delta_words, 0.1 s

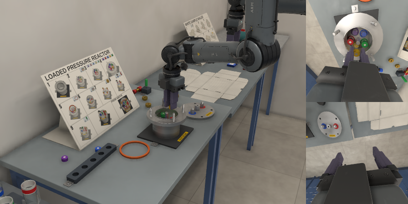R 359 410 1454, 0 100 0, 47 0 88, 94. L 74 568 1170, 0 100 -1, -68 1 73, 21. Base. Camera 1510, 0 43 90, 100 -1 0

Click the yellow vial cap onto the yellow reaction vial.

R right 0 L left 1 down 11 near 1 tipaway 1 tipleft 1 close 6 B500500500
